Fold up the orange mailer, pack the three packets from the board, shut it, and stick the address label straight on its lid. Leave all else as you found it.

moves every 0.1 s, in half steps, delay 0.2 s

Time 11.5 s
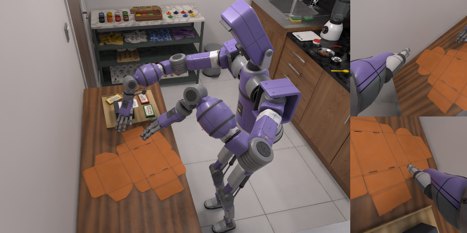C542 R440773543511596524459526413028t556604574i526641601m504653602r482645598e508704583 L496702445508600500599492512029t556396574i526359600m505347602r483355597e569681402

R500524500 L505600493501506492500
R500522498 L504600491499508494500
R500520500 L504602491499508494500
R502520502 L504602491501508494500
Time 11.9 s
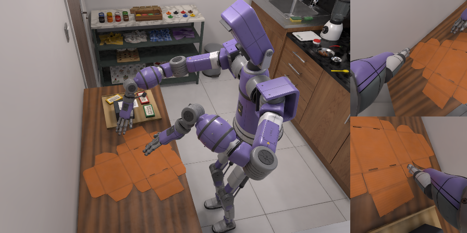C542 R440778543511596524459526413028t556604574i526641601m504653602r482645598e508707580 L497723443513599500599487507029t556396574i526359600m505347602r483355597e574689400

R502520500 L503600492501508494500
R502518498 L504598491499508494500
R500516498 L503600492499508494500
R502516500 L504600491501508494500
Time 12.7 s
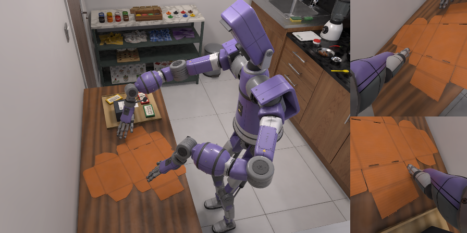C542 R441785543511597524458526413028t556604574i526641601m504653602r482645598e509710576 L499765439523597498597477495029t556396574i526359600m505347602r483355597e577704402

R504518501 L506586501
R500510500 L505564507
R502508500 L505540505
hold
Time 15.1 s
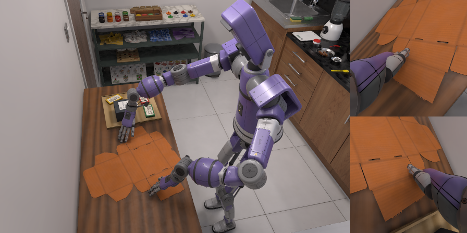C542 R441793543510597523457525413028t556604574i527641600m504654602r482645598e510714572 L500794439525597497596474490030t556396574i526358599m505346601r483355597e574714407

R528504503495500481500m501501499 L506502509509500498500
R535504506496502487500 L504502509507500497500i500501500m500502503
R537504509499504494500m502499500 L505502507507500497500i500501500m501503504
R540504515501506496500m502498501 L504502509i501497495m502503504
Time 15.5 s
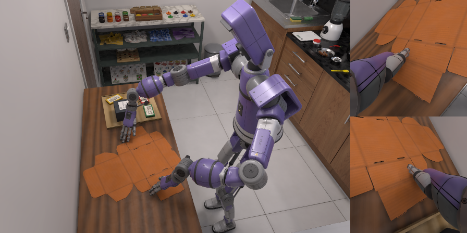C542 R445793543518596520459526413029t556604574i527641601m503655600r482645598e510714569 L501794440526597501596474489028t556396574i526360601m503347601r483355597e575714407

R542502514500506498500m502497502 L506504509505502497500i501495493m502502503
R554504518502508498500m502498501 L515504507505506497500
R567504522502510498500m502499500 L523502506505510497500m502502502
R573504525503512496500m502499500e532488583 L528502505503514496500i500501500m502505506
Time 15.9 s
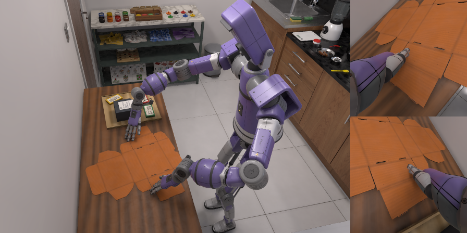C542 R453793546519596519455525414028t556604574i527641601m504654601r482645598e513716587 L501794442526597504596475488029t556396574i527359601m503345601r483355597e576714407

R573504525501512496500m502500497 L530502503501514496500m502507507
R571502523501512496500m502500498 L532504504500516498500i500497496m502502502
R569502521501512496500m501501496 L532504504500516498500m502502501
R570500519502512498500m500500499 L531506506501516496500m502500499
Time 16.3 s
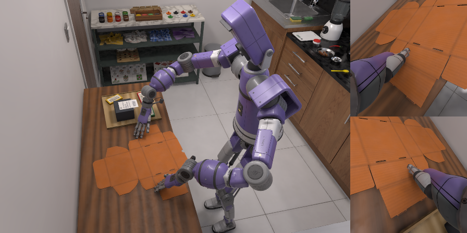C542 R467794551520596517448525418029t556604574i527641601m505656599r482645598e520714604 L507793442526597504595475479027t556396574i526362603m504348604r483355597e579713405

R570500519500512498500m500499500 L531506506499516494500m501500498
R568500519500512498500m500498502 L531504506499516496500m501500498
R568500519500512498500i500503496m500498502 L533504506499516496500i500501500m501500498
R570500517500512498500m500499503 L533504508501516496500i500497496m501501498
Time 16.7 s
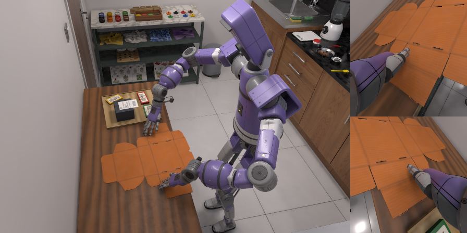C542 R481794555523596515441526423029t556604574i527641600m505655597r482645598e528712616 L512793443526597501592476469028t556396574i526359601m505348604r483355597e582712403

R558500515500510498500m499498503 L527504509501514496500m501500497
R533500508m499498503 Lm501503500
Rm500498504 Lm501501498
Rm500498504 L500502500i500501500m501500498
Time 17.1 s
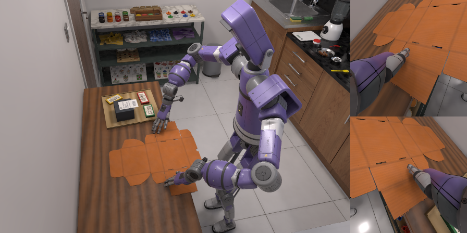C542 R494793558524596514435526428029t556604574i526641600m504655599r483645598e535710625 L518794445526596499588475460028t556396574i526360601m505347600r483355597e585711402

Li501497496m501500500
Rm500497503 Lm500500501
L500500500m500500502
R498488500502500500500m501497503 L496486499498502502500
R496470499501498504500 L494468499495502503500i500501500m500501502
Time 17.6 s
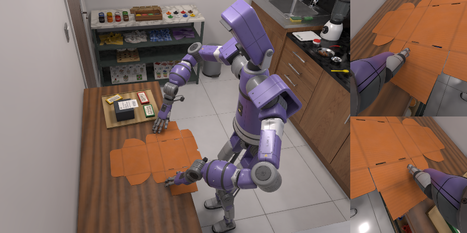C542 R494793558524596513435526428028t556604574i526641600m504654601r482645598e536709625 L518794445527596498588475460029t556396574i526360601m505346598r483355597e585711402

R504468491502496513500 L484468497496504511500i500497496m500502504
R520480479498494520500m500501499 L473486493496506522500i500497496
R543498465492492521500 L464508487503508527500
R561506454487490518500 L457524480511512528500m499499499
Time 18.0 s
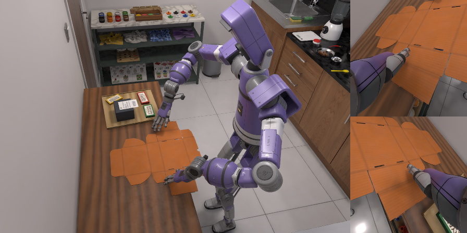C542 R494789558521597514435524428027t556604574i526641600m505652603r482645598e537708627 L517790444525597496588476460028t556396574i526361602m505347600r483355597e586709401

R572514450485488514500 L451532477517514528500
R572514450483488513500e522520504 L447534476517512528500
R572514450481488513500 L442532475517512530500
R568514451484488511500 L441530477515512527500
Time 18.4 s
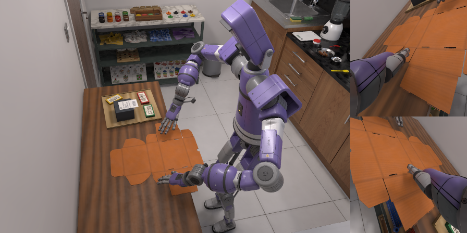C542 R505789549506600507438509422028t556604574i526641600m505653602r482645598e542710629 L507793441504600501587497451028t556396574i526360601m504347602r483355597e587711402

R564518449486488510500 L443532479515512527500
R561524442488490510500 L442534481515512529500
R554530437491492506500 L443538490515510529500
R551534434491492504500 L443546502517508528500
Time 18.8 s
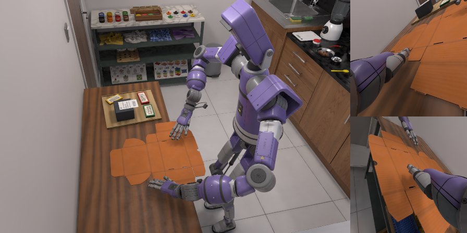C542 R519793538497600496445495417028t556604574i526641600m505653602r482645598e547717628 L494799437485598514581520445028t556396574i526360601m504347602r483355597e583721408

R538526448493494503500 L458542509512506521500
R519514473 L480524507
L494504499499500504500
hold
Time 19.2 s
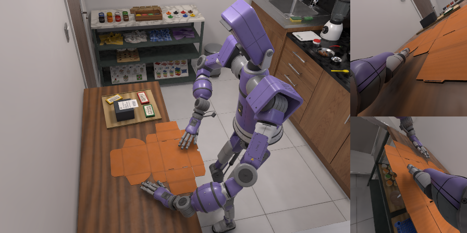C542 R530799525494599489450487415028t556604574i526641600m505653602r482645598e550729622 L483807437469591527572541444028t556396574i526360601m504347602r483355597e574737424

hold
hold
hold
R502512500
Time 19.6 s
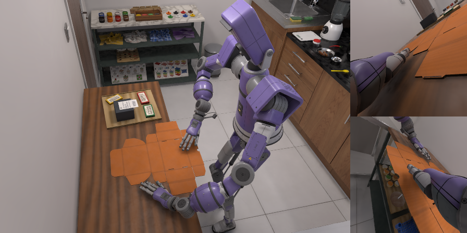C542 R530799524494599489450487415028t556604574i526641600m505653602r482645598e550730621 L482808437467591527571543444028t556396574i526359601m504347602r483355597e573737425

R502524500
R502530498500498500500
R498528498
R500518500i500502497 Li500501500
R502510502m500499502 L500502502i501497496
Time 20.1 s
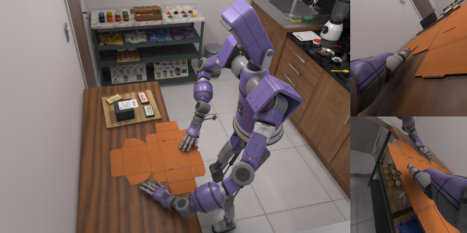C542 R530802524494599489450487414028t556604574i526641600m505653602r482645598e551731620 L482808437467591527571542444028t556396574i526359601m504347602r483355597e573737425

Ri501503496 L490500510500502500500
Ri501503496m500498503r500499501 L482500523500504500500t502501500
L476500530500506500500
Rr500499501 L476502532500506500500i500501500
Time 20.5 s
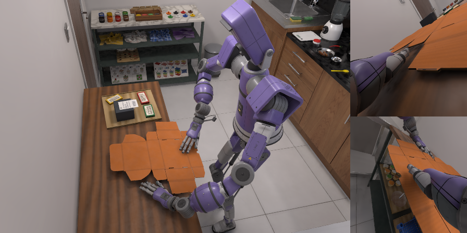C542 R530805524493599488451486414029t556604574i526641600m504655600r482646597e552732620 L481808437467591527571542444028t555396574i527360601m504347602r483355597e572737426

L476500532498506500500t505501500i500497496
R500504500i500502497 L476500530498508500500t505501500
Rm501497503r500499502 L476500532498508500500t504501500
L476502530498506500500t502501500
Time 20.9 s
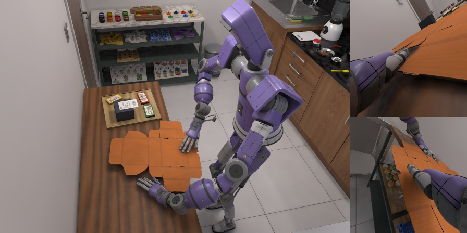C542 R530805524493599487451485414029t556604574i527641600m504656600r482645597e552732620 L476808443468590528569543442027t554396574i527361603m504347602r483355597e566737430

Rm501496504r500498502 L486502520
Ri500503496m500495505r500496503 L495502507t503501500i500501500
Rr500497503 Li500497496
Ri499503495m500495505r499499501 Li500497496
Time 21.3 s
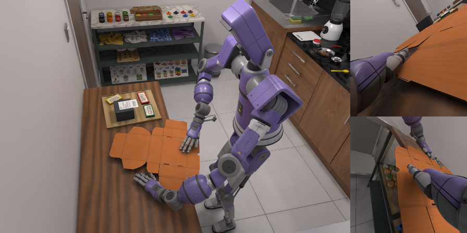C542 R530805524492599487451485414028t556604574i527641600m504655600r483645597e552732620 L472808449470591529567542439028t554396574i527359600m504347602r483355597e560736435

Ri500504495m500495506 Lt503501500
R490496498500500500500i500503496 Lt504502500
R479484492498498502500e480490496
R464478483500498500500r500500499e461486489
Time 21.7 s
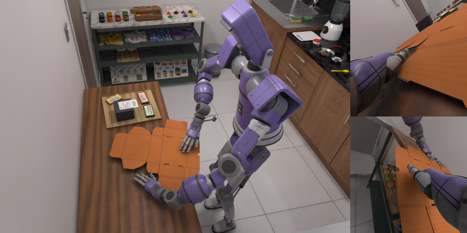C542 R530805523492599487451485414028t556604574i526641600m504654601r483644598e552732620 L472808449470591529567542439028t555396574i526360601m504347602r483355597e560736435

R453476477505498497500i501503496m499499502 Lt499500500
R450482473509498494500m500503497r500501499 Lt498499500
R448484472512498492500m500504496 Lt498499500
R452492475511498494500m500503496
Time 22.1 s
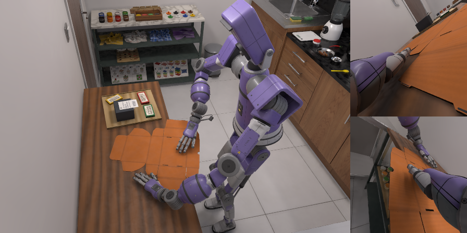C542 R524801521492599486452484414026t556604574i526642600m504649606r482644598e546730618 L472808449470591529567542438029t558397574i526360601m504347602r483355597e560736435

R459502480509498496500i500502498
R477514490i500503496
R494524501502500498500i500502497
R504530509i500501498
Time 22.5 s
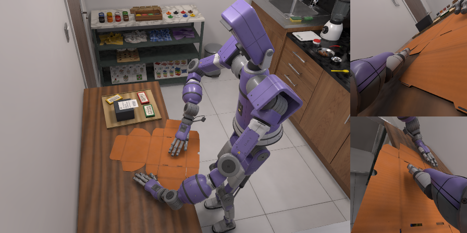C542 R514799515496600494453493412028t556604574i527642599m504653602r482645597e535728611 L472808449470591529567542438028t556396574i526360601m504347602r483355597e560736435

R508530514i500499501
R508524514
Rm500497504r501498503
Ri500497504m500496506
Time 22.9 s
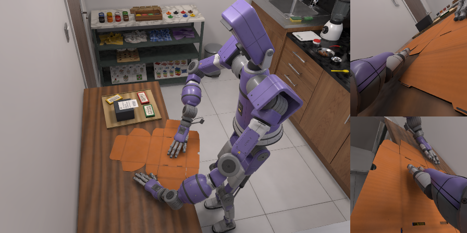C542 R513803516496600493453492412032t556604574i527645594m504658596r482647595e536730610 L472808449469591529567542438028t556396574i526360601m504347602r483355597e560736435

Ri500496505m500495507r501496505
Rm500492510r501495506 L500498500
Rm500490512 L510486490493506495500
Ri500495506m500489512r501494506 L524474480484512487500
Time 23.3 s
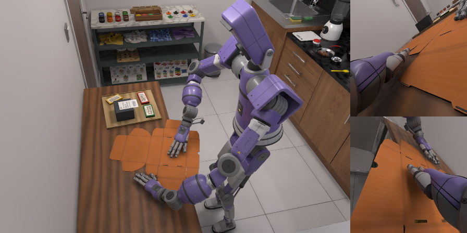C542 R514804516495600492454491412034t556604574i527647593m504659595r482648594e537730611 L472808449470591529567542438028t556396574i526360601m504347602r483355597e560736435

Rr501495506 L533466476477516482500
Ri500495506m500490511r501495506 L535464478477516480500
L530464479478518478500
Rm501488513r501495506 L528466481478516478500e496448457
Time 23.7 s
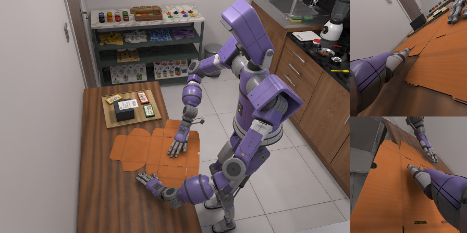C542 R513804516495600492454490412032t556604574i527645595m504657597r482646596e537730611 L477804445479595522565530430028t556396574i526360601m504347602r483355597e564732426

Ri500495505m501488514r501495505 L529468487477508480500e501450460
Rm501489512 L534472494479500480500
Rm500488513 L536474505481490480500
Ri499496504m500488513 L539478511479482480500
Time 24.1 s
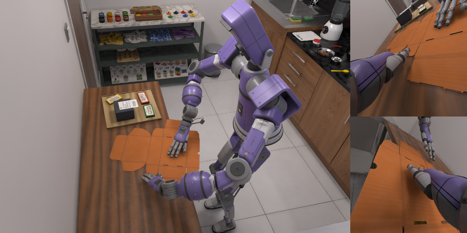C542 R513803516495599491454490412031t556604574i527644596m504656598r482645597e538730611 L484797441495600506560508421028t556396574i526360601m504347602r483355597e565722416

Rm500487514 L536480517481478482500
L533482518481478482500
Rm501487513 L531490518485480481500
L528496515491484482500
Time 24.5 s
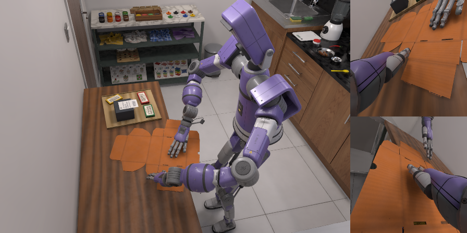C542 R513803516494599491454489412030t556604574i527643597m504656599r483644598e538730611 L492792442509599492568488428028t556396574i526360601m504347602r483355597e568714410

R503510507r500496504 L524508513501490486500
R502502502m501485514 L521518510508496487500
R500502502509496494500m500485514 L523518506508496491500
R499506504507490495500m500486513r500497503 L526506503505490497500m500501501
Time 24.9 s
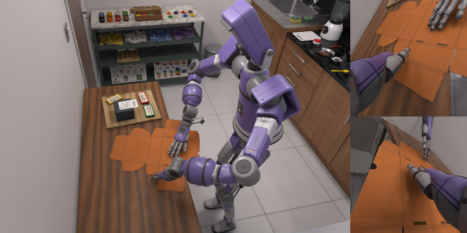C542 R513803516495599491454489412029t556604574i527642598m504655600r483644598e538730611 L499792445522597487574475437028t556396574i526360601m504347602r483355597e568712409

R499510508507486495500m501487512 L534502502500486498500m501501502
R499510508507484495500m501487512 L536502501500486500500
R499512508507484495500i501500500m502487512r501500501 L536502501500484500500e528488483
R499512508507484495500r501501500 L537502499500484498500m502503504
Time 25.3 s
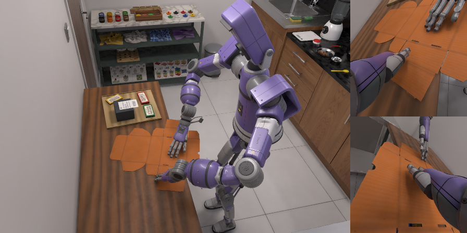C542 R512802516496600492459491409027t556604574i526640600m503652603r482641601e535728610 L505794446526596492577474441030t556396574i526360601m503345599r483355597e572712408

R499512508507484495500i500503497m503488511r500502498 L537502499498484498500m502505506
R499512506507484495500i500504496m503489511r500502498 L536502501498484498500m502506507
R499512504509482496500i500503497m504489510r500503497 L536502503500484498500
R499510504509482496500m506490509r500502497 L534504502500484498500
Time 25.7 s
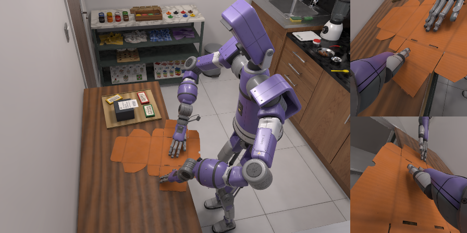C542 R511802517496600491469490405026t556604574i527640600m502651604r483642601e531723610 L512793447526596495583475450030t556396574i526360601m505343598r483355597e578710404

R502510502509486498500m506491509 L524504500498488498500m500506507
R504512503m507491509 Lm499506507
Rm507491509 Lm498507508
Rm507492508
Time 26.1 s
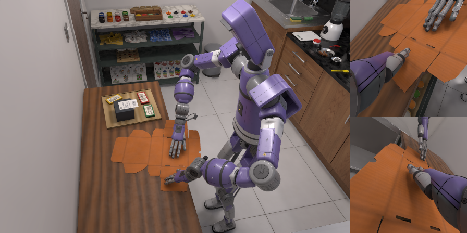C542 R510802517497600491479490403028t556604574i527643597m502651604r483644598e526719608 L518793448526597498588476460030t556396574i526360601m506345600r483355597e584709402

R508510499507500495500m507492508
R520500493507510495500m507492508 L498502489499508496500m498507507
R530488489509524496500 L495498483498520498500
R535478486507534497500 L492494478496526497500
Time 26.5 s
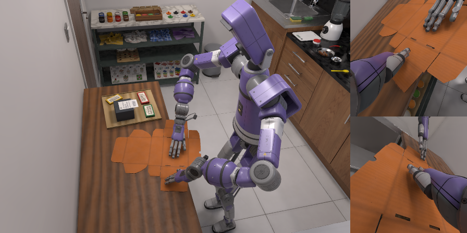C542 R510802517497600491479490403029t556604574i527643597m504652603r483644597e526719608 L518793448526597498588476460029t556396574i526359601m505346601r483355597e584709402

R533472488506538499500m503493506e538540505 L490492476496528497500
R536474515506530499500m502496504e533516518 L488492477498526498500m499504504
R546478551509520498500m496506494 L486492479498526500500
R552484581509512496500m495508492 L483490483498526502500
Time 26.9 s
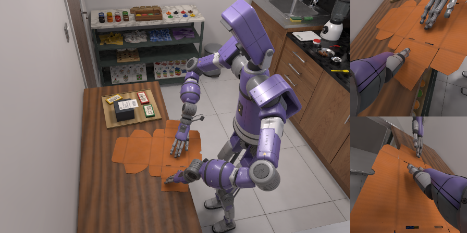C542 R516798515498600494458494410025t556604574i527643597m510645611r483644597e534727611 L517792444525596493581475446027t556396574i526359601m504350605r483355597e583708402

R557488590509506494500m495507493 L482490485498526502500m500495496
R558490594512504492500m498504495 L477492490498518502500m501494494
R558490596512506492500 L476496500496508501500
R556490594512506492500 L472500511495496503500m501497496
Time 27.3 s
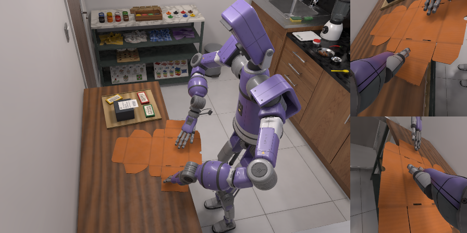C542 R526794529500600500448500415028t556604574i527643597m505651605r483644597e542723622 L514790439523597487569475432026t556396574i526359601m504351607r483355597e580707402

R556488596512506492500 L468502521495486503500m500497497
R556488592512506492500 L469504525495480503500
R554490591512506492500 L471508525497480504500m500498497
R548502584509506494500 L482514519502486500500i500501500
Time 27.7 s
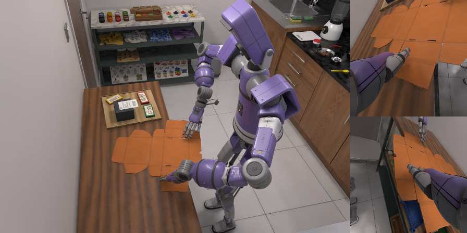C542 R538791550505600508445510417029t556604574i527643597m505653602r483644597e553710635 L508789441521596485570474434028t556396574i526359601m504347603r483355597e576708404

R537518574507504495500 L492518511507494495500i501497496m500501500e484506509
R520534548 L499518504509498494500m500501501
R504544525 L504516501507500493500
R491534506 L510512502505500495500
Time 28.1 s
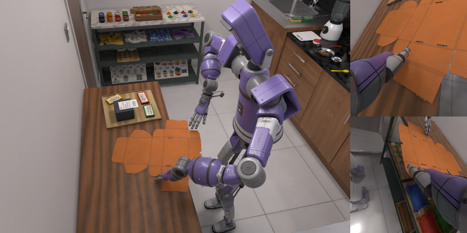C542 R548791568510599514442517420029t556604574i527643597m505653602r483644597e560696641 L504792445523596488576474441028t556396574i526361603m504346601r483355597e572710407

R480514496 L513506504i500501500
R474502499500494500500 L519504506500496500500i500497496
R468500506500490500500 L524504502500492500500
R465500512500488500500r499499502 L526504501500490498500m502502503
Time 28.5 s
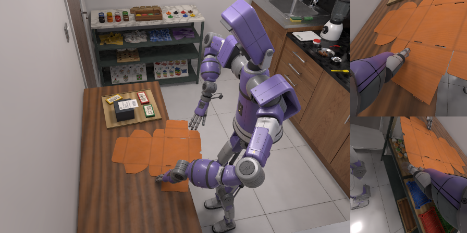C542 R547798570510598515442518420029t556604574i527643597m505653602r483644597e560698641 L505794446526596492576475440029t556396574i527360601m504345600r483355597e572711407

R467500512500486500500 L527502499498488498500m502503503
R465500514500486500500r499500501 L527502499498486498500
R465500512500488500500r499502498 L525502498498488498500i500501500m503503503
R465500512500488500500i501501498 L524504500500488498500i500497496m502504505
